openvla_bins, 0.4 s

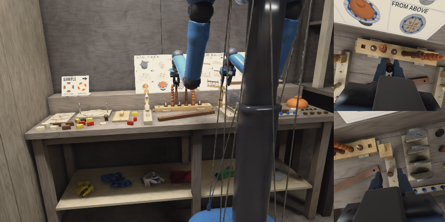R 403 -188 1588, -2 77 63, 100 -5 8, 39. L 67 -193 1659, -2 77 64, 99 -5 9, 19. Base. Camera 478, -3 -96 -27

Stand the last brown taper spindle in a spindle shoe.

128 128 128 128 128 128 106 146 124 161 128 128 128 0 128 128 128
